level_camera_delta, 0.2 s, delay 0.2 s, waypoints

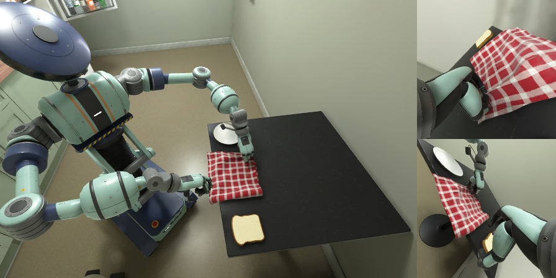R -63 711 347, 30 93 -20, 85 -17 49, 38, tips 15 10 114, 15 83 115, 6 44 74, -10 40 66. L 142 819 591, 16 99 3, -19 0 98, 0, tips 18 -41 106, 19 -55 107, 7 -45 63, -11 -43 56. Camera 826, -4 75 66, 100 5 0

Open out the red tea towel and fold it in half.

R501500499500500500499t500500500i500499500m500500501r500500500 L502507498500493500501t500497498i500502498m500500500r500500501
